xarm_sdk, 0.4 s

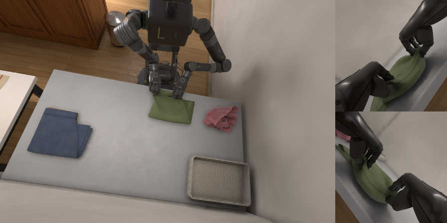R 465 -59 41, 55 0 -83, 82 21 54, 2, tips 17 37 124, 22 54 127, 5 52 127, -13 47 122, -28 49 109. L 484 70 41, 53 -16 -83, -72 43 -54, 2, tips 17 -39 124, 22 -56 127, 4 -55 126, -12 -47 122, -27 -49 109. Base. Camera 1007 -100 1039, -37 11 -92, -1 99 12
right.set_servo_cartesian([465.4, -59.0, 41.4, 147.2, 6.6, 100.5])
right.set_gripper_position(15)
right.move_thumb(16.7, 36.7, 123.9)
right.move_index(21.8, 54.3, 126.5)
right.move_middle(5.1, 52.5, 126.7)
right.move_ring(-12.8, 47.2, 121.8)
right.move_little(-27.8, 48.6, 109.3)
left.set_servo_cartesian([483.6, 69.7, 41.1, -146.8, 6.4, -116.6])
left.set_gripper_position(13)
left.move_thumb(16.7, -38.6, 124.4)
left.move_index(21.6, -55.5, 127.1)
left.move_middle(4.0, -54.6, 126.1)
left.move_ring(-12.5, -47.1, 122.0)
left.move_little(-27.1, -48.7, 109.4)
base.move(0.0, 0.0, 0.0)

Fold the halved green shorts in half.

right.set_servo_cartesian([456.6, -58.8, 38.3, 147.0, 6.5, 100.4])
right.set_gripper_position(0)
right.move_thumb(20.3, 75.8, 102.2)
right.move_index(19.3, 28.7, 114.1)
right.move_middle(5.0, 39.3, 119.1)
right.move_ring(-12.7, 47.0, 121.7)
right.move_little(-27.7, 48.6, 109.3)
left.set_servo_cartesian([476.1, 71.7, 38.5, -146.8, 6.4, -116.5])
left.set_gripper_position(0)
left.move_thumb(21.3, -78.3, 102.4)
left.move_index(18.6, -26.7, 113.4)
left.move_middle(4.4, -42.9, 120.0)
left.move_ring(-12.4, -46.7, 121.9)
left.move_little(-27.8, -49.0, 109.3)
base.move(0.1, 0.0, 0.0)
